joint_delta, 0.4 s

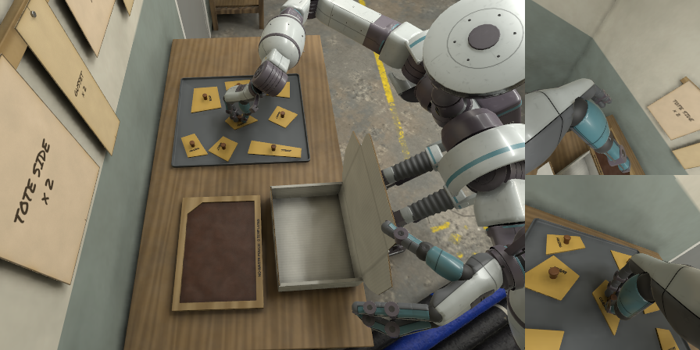R joints 131 56 -92 121 58 -100 102, 715 -265 890, -1 0 -100, 76 -65 -1, 6, tips 21 42 153, 34 68 155, 9 69 154. L joints 61 75 34 133 74 -89 118, 563 424 1285, 73 -60 -33, -59 -79 15, 119, tips 21 13 152, 30 -130 154, 6 -130 154. Torso joints 277. Base. Camera 768 520 1834, -8 -49 -87, -98 19 -1

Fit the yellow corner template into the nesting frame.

R530498514495532480484494t500505499i499497499m500498499 L499498501500499499499500 B500500500
